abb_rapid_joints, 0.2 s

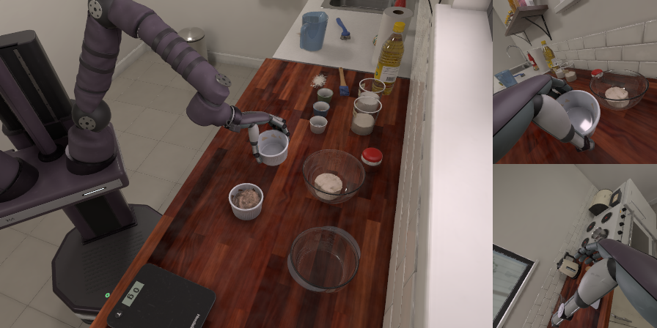R joints 2 -30 22 132 80 11 7, 436 -23 392, 39 92 -5, 90 -40 -18, 114, tips 15 -24 137, 21 109 141, 4 109 141, -13 110 136, -28 111 118. L joints 70 3 31 106 93 -43 -56, 414 664 125, 32 29 -90, 23 -95 -22, 91, tips 15 9 141, 21 -97 141, 4 -98 141, -13 -94 136, -28 -98 121. Torso joints 514. Camera 1065 332 837, -64 24 -73, 40 91 -5
T_ROB_R: MoveAbsJ [2.4,-29.7,22.4,132.1,79.9,11.4,6.6], vmax, fine, tool0;
T_ROB_R: g_MoveTo 114.2;
T_ROB_R: Set_thumb [15.1,-24.4,137.4];
T_ROB_R: Set_index [21.1,109.2,140.6];
T_ROB_R: Set_middle [3.9,109.5,140.5];
T_ROB_R: Set_ring [-12.6,110.0,135.9];
T_ROB_R: Set_little [-28.1,111.1,118.2];
T_ROB_L: MoveAbsJ [70.2,2.6,31.4,105.9,92.7,-42.8,-56.2], vmax, fine, tool0;
T_ROB_L: g_MoveTo 90.9;
T_ROB_L: Set_thumb [15.1,8.8,141.2];
T_ROB_L: Set_index [21.1,-96.6,141.4];
T_ROB_L: Set_middle [3.8,-97.6,141.4];
T_ROB_L: Set_ring [-12.6,-93.5,136.4];
T_ROB_L: Set_little [-27.8,-97.6,120.8];
Set_torso [513.5];

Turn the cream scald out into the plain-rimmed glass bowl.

T_ROB_L: MoveAbsJ [70.2,3.4,30.9,107.7,96.5,-44.1,-46.2], vmax, fine, tool0;
T_ROB_L: g_MoveTo 75.5;
T_ROB_L: Set_thumb [14.6,-12.6,144.0];
T_ROB_L: Set_index [20.0,-78.9,140.9];
T_ROB_L: Set_middle [4.2,-89.3,140.4];
T_ROB_L: Set_ring [-12.0,-91.0,136.4];
